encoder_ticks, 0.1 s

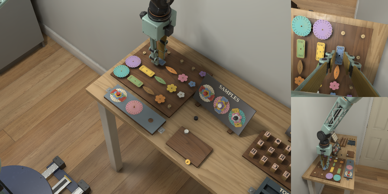R joints 17 57 88 0 35 -108, 868 -248 51, 0 0 -100, 100 1 0, 29. Torso joints 207. Base. Camera 75 -903 1185, 43 40 -81, 67 -74 -1
2236,2697,3053,2052,2441,824,29,207,0,0,2048

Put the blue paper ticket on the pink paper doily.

2239,2684,3063,2052,2444,842,26,207,0,0,2048
